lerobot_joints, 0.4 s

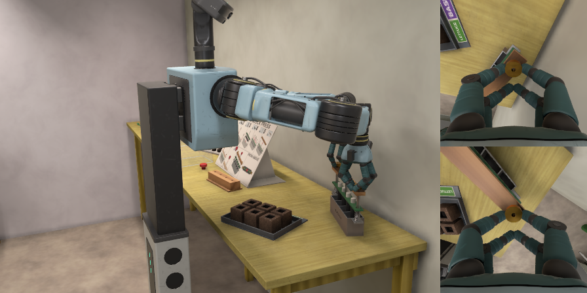R joints 76 65 -86 114 -99 84 -69, 432 -264 180, 0 0 -100, 48 -88 0, 20, tips 18 -18 130, 19 18 131, -19 6 126, -19 -4 126. L joints 75 -4 -78 51 -110 91 72, 538 -45 180, 0 0 -100, 95 31 0, 20, tips 19 18 131, 19 -18 131, -19 -7 127, -19 7 127. Torso joints 832. Base. Camera -352 -1272 622, 32 92 -24, 94 -34 -4
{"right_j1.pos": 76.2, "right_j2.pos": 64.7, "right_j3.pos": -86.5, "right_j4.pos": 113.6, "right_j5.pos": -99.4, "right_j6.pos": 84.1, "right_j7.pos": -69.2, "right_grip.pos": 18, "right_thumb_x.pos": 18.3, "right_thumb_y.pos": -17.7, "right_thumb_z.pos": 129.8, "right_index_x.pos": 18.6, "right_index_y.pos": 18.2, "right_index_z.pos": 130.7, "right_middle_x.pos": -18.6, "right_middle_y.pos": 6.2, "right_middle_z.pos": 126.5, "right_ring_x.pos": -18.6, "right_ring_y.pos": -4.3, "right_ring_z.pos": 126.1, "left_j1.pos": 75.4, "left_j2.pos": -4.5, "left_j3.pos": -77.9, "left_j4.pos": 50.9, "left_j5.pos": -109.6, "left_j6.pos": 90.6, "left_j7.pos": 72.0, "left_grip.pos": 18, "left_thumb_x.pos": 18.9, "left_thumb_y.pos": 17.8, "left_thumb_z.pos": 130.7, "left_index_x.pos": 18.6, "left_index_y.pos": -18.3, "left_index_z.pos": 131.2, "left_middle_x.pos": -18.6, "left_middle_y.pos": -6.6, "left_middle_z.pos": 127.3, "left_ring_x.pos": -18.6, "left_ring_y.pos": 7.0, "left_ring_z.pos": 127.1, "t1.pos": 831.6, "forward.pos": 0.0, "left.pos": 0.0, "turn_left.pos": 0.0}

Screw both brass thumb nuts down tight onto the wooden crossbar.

{"right_j1.pos": 74.0, "right_j2.pos": 61.4, "right_j3.pos": -84.6, "right_j4.pos": 113.4, "right_j5.pos": -100.7, "right_j6.pos": 85.2, "right_j7.pos": -6.5, "right_grip.pos": 4, "right_thumb_x.pos": 18.1, "right_thumb_y.pos": -0.7, "right_thumb_z.pos": 123.8, "right_index_x.pos": 18.6, "right_index_y.pos": -9.8, "right_index_z.pos": 117.7, "right_middle_x.pos": -18.6, "right_middle_y.pos": -6.8, "right_middle_z.pos": 119.4, "right_ring_x.pos": -18.6, "right_ring_y.pos": 8.6, "right_ring_z.pos": 119.2, "left_j1.pos": 75.9, "left_j2.pos": -0.3, "left_j3.pos": -82.0, "left_j4.pos": 59.6, "left_j5.pos": -106.2, "left_j6.pos": 89.4, "left_j7.pos": 17.8, "left_grip.pos": 5, "left_thumb_x.pos": 17.9, "left_thumb_y.pos": 13.1, "left_thumb_z.pos": 130.0, "left_index_x.pos": 19.6, "left_index_y.pos": -11.4, "left_index_z.pos": 129.4, "left_middle_x.pos": -18.6, "left_middle_y.pos": -12.7, "left_middle_z.pos": 129.9, "left_ring_x.pos": -18.6, "left_ring_y.pos": 13.1, "left_ring_z.pos": 129.8, "t1.pos": 835.8, "forward.pos": 0.0, "left.pos": 0.1, "turn_left.pos": 0.0}
